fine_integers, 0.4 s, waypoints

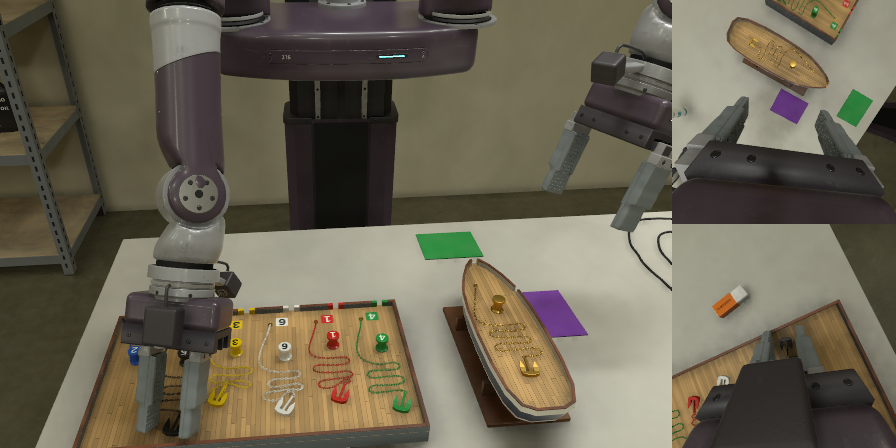R 668 -199 35, 56 -11 -82, -20 -98 -1, 33. L 501 256 182, 19 -33 -93, -92 -38 -5, 94. Camera 1048 -43 493, -85 2 -52, 3 100 0
66755,-19905,3546,29306,-3002,9212,3273,50075,25604,18156,24207,-16450,5145,9400

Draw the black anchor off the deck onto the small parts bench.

66725,-19912,3529,29310,-3007,9209,1173,50089,25609,18149,24209,-16451,5143,9400
